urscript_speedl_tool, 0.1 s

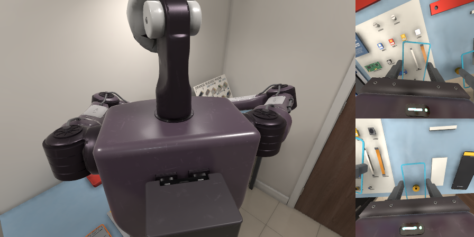R 144 684 761, 0 100 0, 68 0 74, 60. L -10 683 697, 0 100 0, 93 0 36, 68. Base. Camera 774, -1 51 86, 100 1 0

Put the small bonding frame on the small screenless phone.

speedl(in_tool([0.001, -0.005, -0.002, 0.00, 0.00, 0.00]), a=5) # right
rq_move(124) # right
speedl(in_tool([0.002, -0.006, -0.003, 0.00, 0.00, 0.00]), a=5) # left
rq_move(105) # left
set_base([0.006, -0.024, 0.02])
